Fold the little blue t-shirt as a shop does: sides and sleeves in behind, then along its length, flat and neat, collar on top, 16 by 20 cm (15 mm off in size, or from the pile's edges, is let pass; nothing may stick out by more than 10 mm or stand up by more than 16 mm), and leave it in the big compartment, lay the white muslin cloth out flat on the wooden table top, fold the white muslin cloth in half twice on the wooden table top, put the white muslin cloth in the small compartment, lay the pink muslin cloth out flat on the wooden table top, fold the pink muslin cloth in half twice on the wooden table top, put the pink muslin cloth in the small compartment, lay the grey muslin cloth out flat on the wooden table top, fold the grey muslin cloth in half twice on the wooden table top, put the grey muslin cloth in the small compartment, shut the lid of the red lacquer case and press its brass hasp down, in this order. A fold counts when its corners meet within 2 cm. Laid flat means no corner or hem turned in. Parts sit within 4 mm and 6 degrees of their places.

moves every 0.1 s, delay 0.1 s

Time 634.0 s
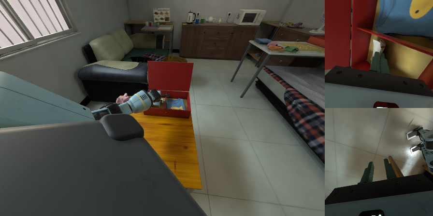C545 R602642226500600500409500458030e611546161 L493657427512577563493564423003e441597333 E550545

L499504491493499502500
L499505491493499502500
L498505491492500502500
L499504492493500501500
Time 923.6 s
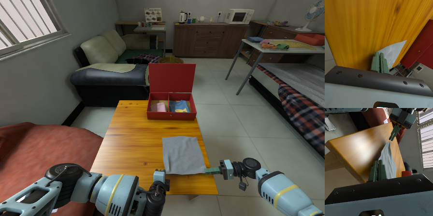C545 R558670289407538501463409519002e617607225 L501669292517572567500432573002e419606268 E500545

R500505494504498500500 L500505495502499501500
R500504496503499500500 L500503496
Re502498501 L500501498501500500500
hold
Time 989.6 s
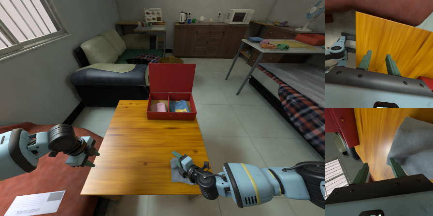C545 R517659306453557567533582453060e611590264 L418640298507600500500500600041e362564246 E500545

hold
hold
hold
R499501500499501500500
R498502501499502499500
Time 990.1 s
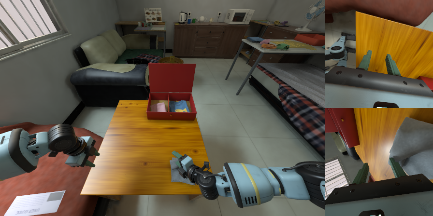C545 R517659306453557567533582453060e611590264 L418640298507600500500500600041e362564246 E500545

R497503502499503499500
R497504503498503499500
R498505504498504499500
R497505505498505499500
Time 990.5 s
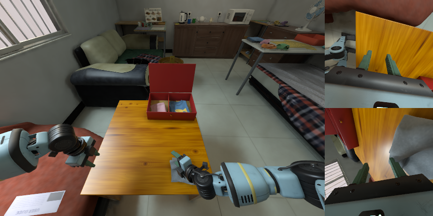C545 R516660308457559568532580450060e608592266 L418640298507600500500500600041e362564246 E500545

R497505504498505499500
R498504505498504499500
R499505506498504499500
R499505508498505499500e491501506
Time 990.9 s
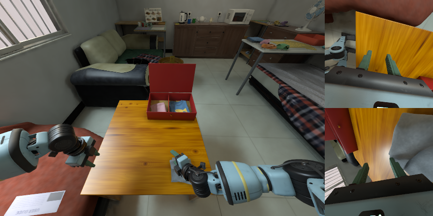C545 R515662310462562569529578445060e604593267 L418640298507600500500500600041e362564246 E500545

R498504507498504499500e491500506
R499503508499503499500e492500505
R500502509
R499502509500501500500
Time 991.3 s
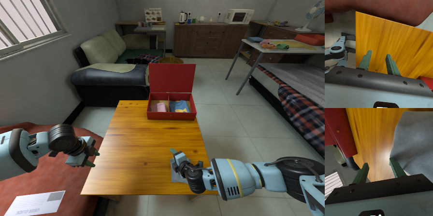C545 R515665313467564570527577442060e601594269 L418640298507600500500500600041e362564246 E500545

R499501507
R500501504
hold
R500500501
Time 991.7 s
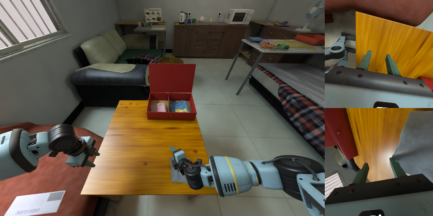C545 R514665316468564570527577442060e600594270 L418640298507600500500500600041e362564246 E500545

hold
hold
R500496500499500500500
R500490501499500499500
R500484502498500499500
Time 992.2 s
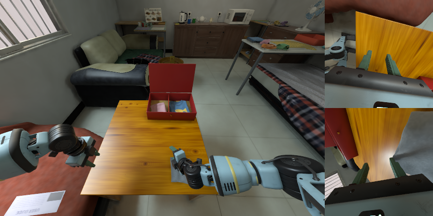C545 R514664316468564569527576441060e601592271 L418640298507600500500500600041e362564246 E500545

R500480502496500499497
R502481501493502500500
R505483499490503501495
R510485496488504501500
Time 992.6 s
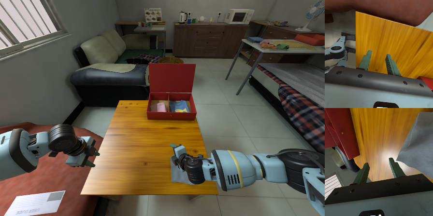C545 R515656317469570564526571435054e603586274 L418640298507600500500500600041e362564246 E500545

R514486495487504501500
R517487494487504502500e515478503
R520488493488504502495e517477500
R522490492488504501500
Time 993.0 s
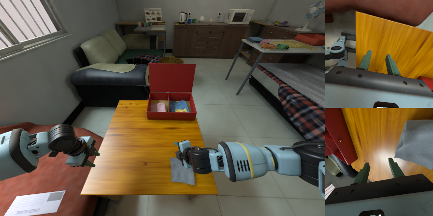C545 R522650315471580552520558421049e610576275 L418640298507600500500500600041e362564246 E500545

R523491492488504501497
R523492492488504502500
R524493493488504501497
R522495493488505500500
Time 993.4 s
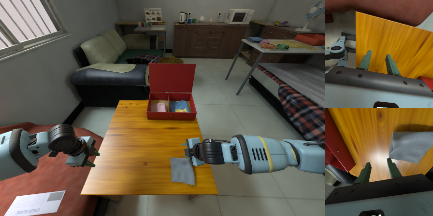C545 R532646311473588538514543411043e618569271 L418640298507600500500500600041e362564246 E500545

R521497493490507499500
R521497493491508498500
R522497493491509497495
R523497493491509496500
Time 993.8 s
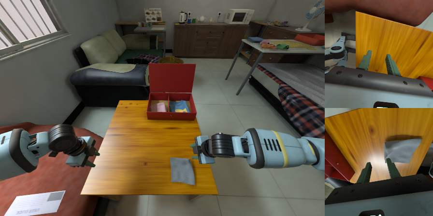C545 R542644308478594527504529404038e623565268 L418640298507600500500500600041e362564246 E500545

R523498493491509497500e508490495
R524498493492509497500e508490494
R525498493492509496495
R525498492491509497500
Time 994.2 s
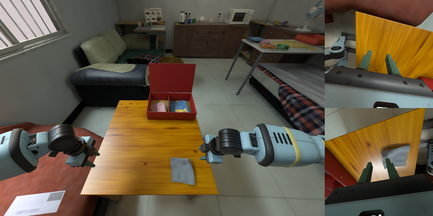C545 R552643305486597518492517402033e626561265 L418640298507600500500500600041e362564246 E500545

R525499492491509497500
R525500493492509497500
R523500493493508497497
R518499494494506497500
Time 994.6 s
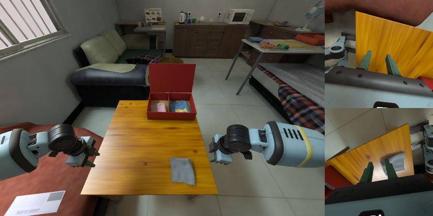C545 R564643301492599507479505402030e630559261 L418640298507600500500500600041e362564246 E500545

R512499496496504498500
R506500499
R502500500
hold
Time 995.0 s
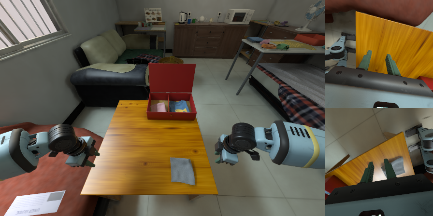C545 R568643300495600502474501404030e631558260 L418640298507600500500500600041e362564246 E500545

hold
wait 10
L505500500
L511500500
L518500501
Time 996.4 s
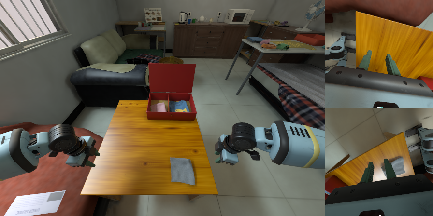C545 R568643300495600502474501403030e631558260 L420640298507600500500500600041e363565247 E500545

L523501501500500501500
L527501500
L529502500e513509519
L529502501
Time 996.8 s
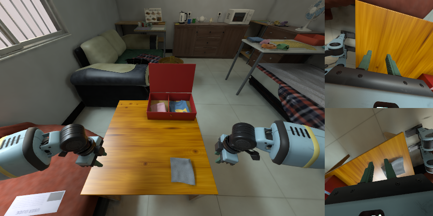C545 R568643300495600502474501403030e631558260 L430641298506600500500500600041e367569254 E500545

L528502501
R500500500 L528503500
L528504500500500501500
L528504500
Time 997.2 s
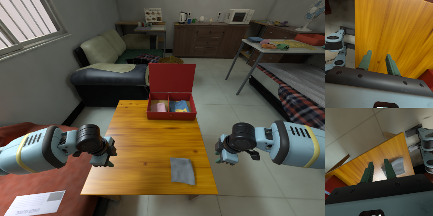C545 R568643300495600502474501403030e631558260 L443642299506600500500500600041e375574262 E500545

L528504500
L528504500
L528505500
L527505501e521507516
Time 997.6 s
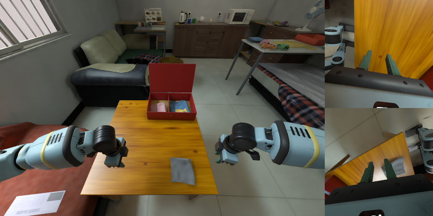C545 R568643300495600502474501403030e631558260 L455644299505600500500500600041e384579268 E500545

L527505501
L527505501500500501500
L527506500
L527506500
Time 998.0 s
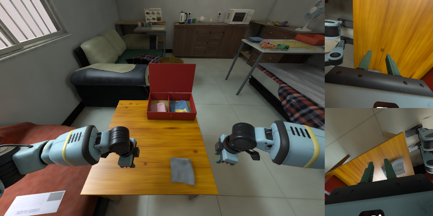C545 R568643300495600502474501403030e631558260 L467646299504600500500500600041e394583275 E500545

L527506500
L527506500
L527506500
L527506500
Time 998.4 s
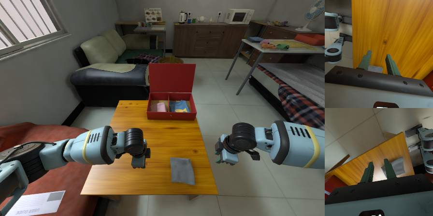C545 R568643300495600502474501403030e631558260 L479649299504600500500500600041e404587279 E500545

L526506500
L527506501
L528507501
L529508500e528504506
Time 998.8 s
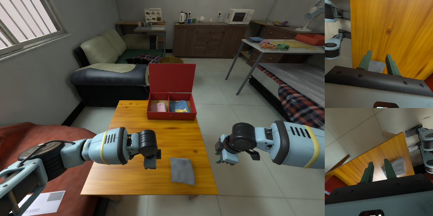C545 R568643300495600502474501403030e631558260 L491651299504600500500500600041e416590281 E500545

L528509500
L528509500
L529510500
L528512500
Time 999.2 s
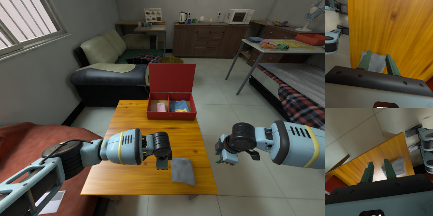C545 R568643300495600502474501403030e631558260 L504656299504600500500500600041e429592282 E500545

L526513500
L524514500
L522514500
L520516500
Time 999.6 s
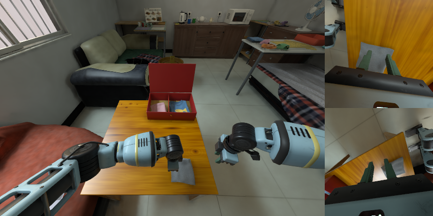C545 R568643300495600502474501403030e631558260 L515661299504600500500500600041e440595281 E500545

L518518500
L513520500501500500500
L509522500
L504519500
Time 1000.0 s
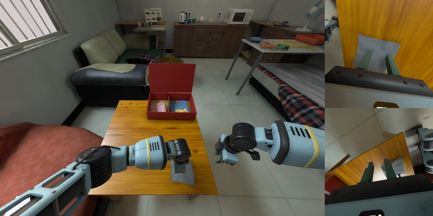C545 R568643300495600502474501403030e631558260 L522670299504600500500500600041e448598278 E500545

L501512500
L500506500
L500502500500500500497
L500500500500500500509
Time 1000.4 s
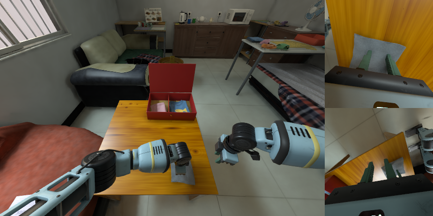C545 R568643300495600502474501403030e631558260 L522675299504600500500500600041e450599276 E500545

hold
hold
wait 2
L500501498
L500501495
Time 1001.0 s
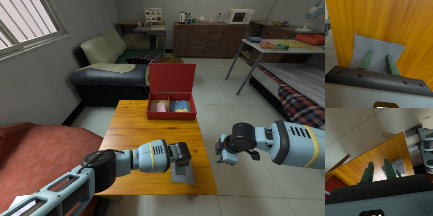C545 R568643300495600502474501403030e631558260 L522674299504600500500500600040e449599276 E500545

L500500492
L500501490e498500500
L500501488
L500500488
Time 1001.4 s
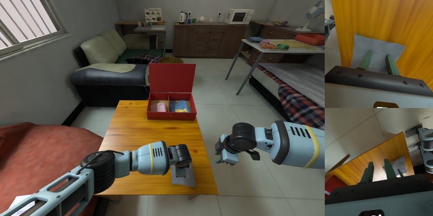C545 R568643300495600502474501403030e631558260 L523675295504600501500499600040e448599276 E500545

L500500487
L499501488
L500501488
L500500487
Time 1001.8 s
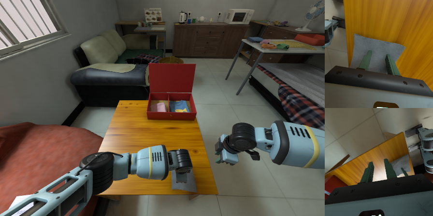C545 R568643300495600502474501403030e631558260 L522675290504600501500499600040e447601275 E500545

L500500487
L500501488
L500501488
L500500487
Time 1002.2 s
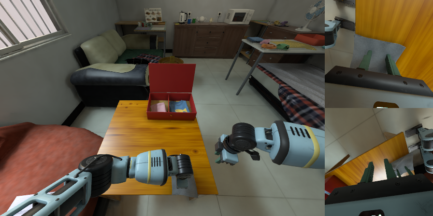C545 R568643300495600502474501403030e631558260 L522675285504600501500499600040e446602274 E500545

L500500488
L500501489
L500501492
L500500494
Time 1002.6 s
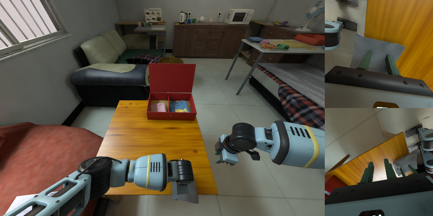C545 R568643300495600502474501403030e631558260 L522675279504600501500499600040e445604273 E500545

hold
hold
hold
hold
L500496500
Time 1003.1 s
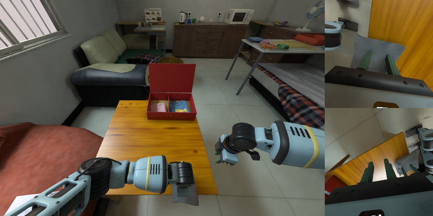C545 R568643300495600502474501403030e631558260 L522675278504600500500499600040e445604272 E500545

L499492499502500500503
L499487499504500500503e497495506
L500483499505500500500
R500500500 L500485498506500500500
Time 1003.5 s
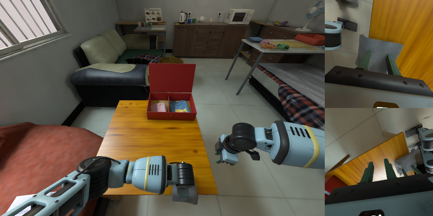C545 R568643300495600502474501403030e631558260 L522670278504600505500495600043e444602274 E500545

L499489497508500500500
L499491495509500499500
L500492493510500499503
L499493491510500500500
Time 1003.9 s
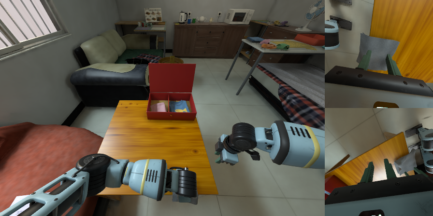C545 R568643300495600502474501403030e631558260 L522665276505598517500483599046e443602275 E500545

L499494490510500500500
L500494489510500500500
L500495489510500500500
L499496488510500499500
